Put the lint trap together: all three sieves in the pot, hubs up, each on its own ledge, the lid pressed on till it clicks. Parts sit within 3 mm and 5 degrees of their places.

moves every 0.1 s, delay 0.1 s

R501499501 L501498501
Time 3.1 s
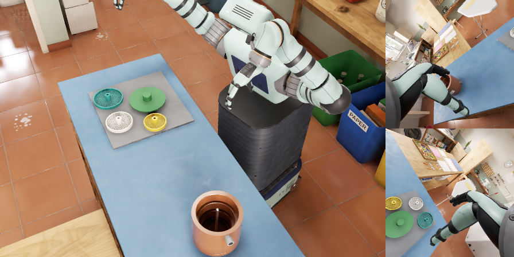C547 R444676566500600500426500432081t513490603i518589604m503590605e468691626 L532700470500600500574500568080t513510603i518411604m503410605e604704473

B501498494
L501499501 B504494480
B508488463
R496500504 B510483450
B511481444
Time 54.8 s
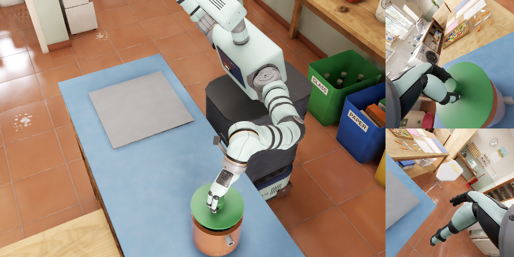C547 R427676607500600500412500453081t513490603i518589604m503590605e465691660 L514736403499600501553500585028t513481604i517440605m503441605e575729465

L500499502499500500500
L500498502
hold
hold
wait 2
L500497503
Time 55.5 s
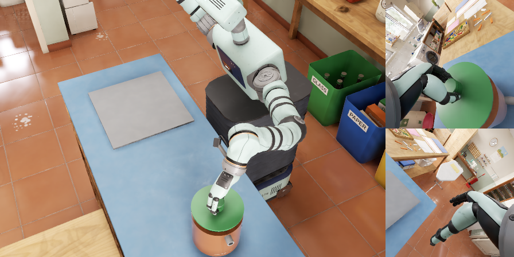C547 R427676607500600500412500453081t513490603i518589604m503590605e465691659 L514737402499600500553500585028t513481604i517440605m503441605e575729465

L500497504
L500498503
hold
hold
L501499502
L502501503
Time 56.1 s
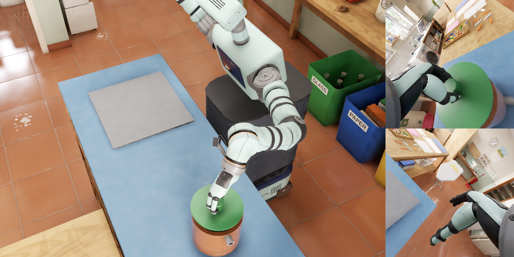C547 R427676607500600500412500453081t513490603i518589604m503590605e465691659 L514737403499600500553500585028t513481604i517440605m503441605e575729465

L502503503
L502504502
L501506502
L501508502
L501509502
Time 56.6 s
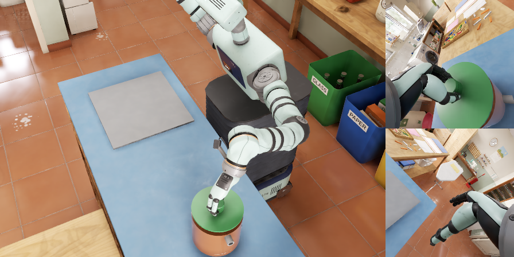C547 R427676607500600500412500453081t513490603i518589604m503590605e465691660 L514740403499600500553500585028t513481604i517440605m503441605e578730465

L501508501
L501507501
L500507502
L500510502
L500512501
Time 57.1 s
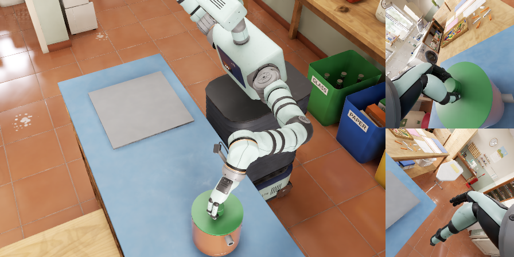C547 R428676607500600500412500453081t513490603i518589604m503590605e465691660 L514744403499600500553501585028t512481604i517440605m503441605e581731465

L500512500
L499510500
L499506500
L499500500
L500496500
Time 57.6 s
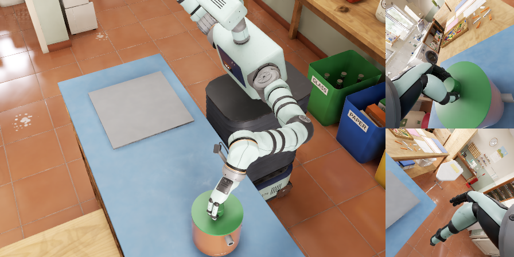C547 R427676608500600500412500453081t513490603i518589604m503590605e465691659 L515745403499600499553502585028t512479604i517438605m503439605e581731465

L500492501
L500492502
Li500518496m500508498
L501493503
Lt503472490
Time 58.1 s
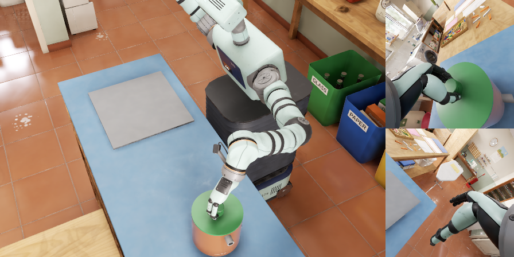C547 R427676606500600500412500453081t513490603i518589604m503590605e465691659 L514744403499600500553500585028t512482605i518440605m503441605e580731465

hold
L501496503
L501498502t502478493i499513496m501506497
Lt501493499i499505499m500502499
Lt500501500i500499500m500499500
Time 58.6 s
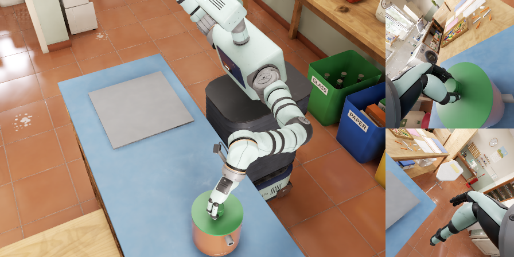C547 R427676607500600500412500453081t513490603i518589604m503590605e465691660 L514744403499600500553501585028t512481604i519440606m503441605e580730465

Lt500502500i500499500m500499500
Lt500502500i500499500m500498500
Lt500502500i500498500m500498500
L500498502t500505500i500495500m500495500
Lt500508500i500492500m500492500
Lt500506500
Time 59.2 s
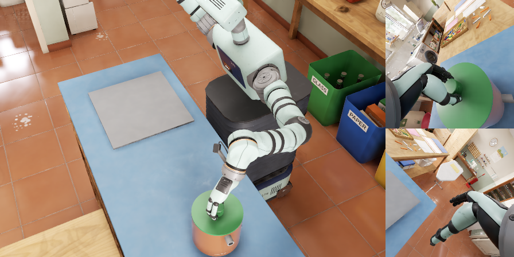C547 R427676607500600500412500453081t513490603i518589604m503590605e465691660 L514744403499600500553500585038t512487605i519435606m503436606e580731465

Li499497500m501496500
Lt500501500
hold
L501497502
L501492502t501499500
L501485502
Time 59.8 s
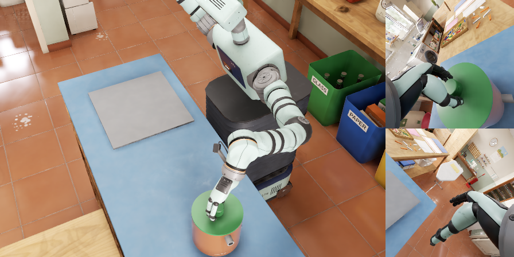C547 R427676607500600500412500453081t513490603i518589604m503590605e465691659 L514743403499600500553500585048t512491605i518431606m504431606e580731465

L501473502
L502463504
L505461515
L509463526
L512469531500500500500
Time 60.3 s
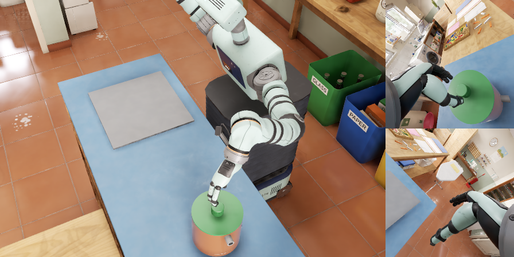C547 R427676607500600500412500453081t513490603i518589604m503590605e465691659 L516727407499600500553500585047t513490605i518431606m504431606e574727465

L512476532
L509484525
L505490516
L502495508
hold
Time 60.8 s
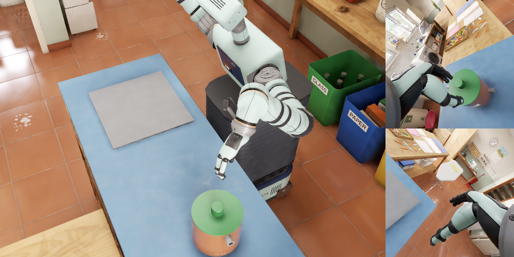C547 R428676607500600500412500453081t513490603i518589604m503590605e465691659 L520718419499600500553501585047t513490605i518431606m504431606e580723467

hold
hold
hold
hold
hold
hold
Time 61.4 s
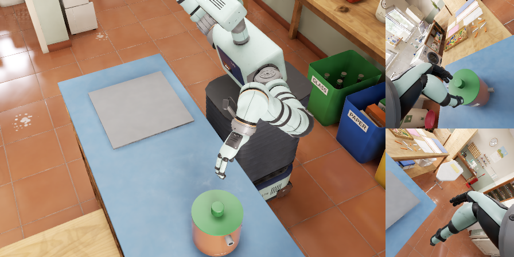C547 R427676607500600500412500453081t513490603i518589604m503590605e465691659 L520717420499600500553500585047t513490605i518431606m504431606e580723467

hold
hold
hold
hold
hold
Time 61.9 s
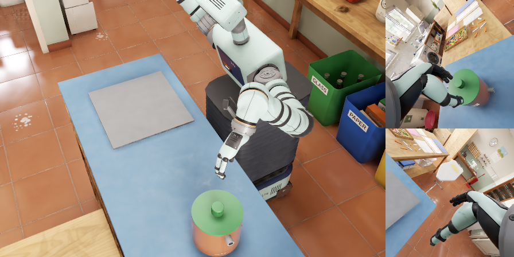C547 R427676607500600500412500453081t513490603i518589604m503590605e465691659 L520717419499600500553500585047t513490605i518431606m504431606e580723467

done
